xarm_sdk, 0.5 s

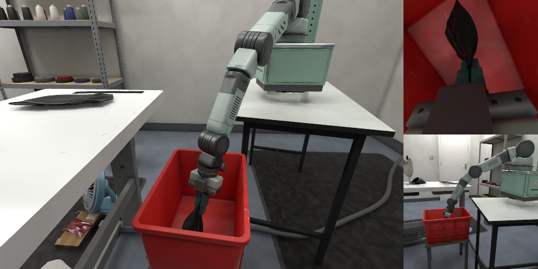R 486 -372 450, 24 -17 -96, -43 -90 5, 8. Camera 1005 -338 944, -91 -5 -40, -6 100 0
arm.set_servo_cartesian([486.2, -372.0, 449.6, 176.9, -16.9, -24.7])
arm.set_gripper_position(70)

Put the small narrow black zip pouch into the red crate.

arm.set_servo_cartesian([486.6, -371.9, 428.0, 176.9, -17.2, -24.7])
arm.set_gripper_position(57)
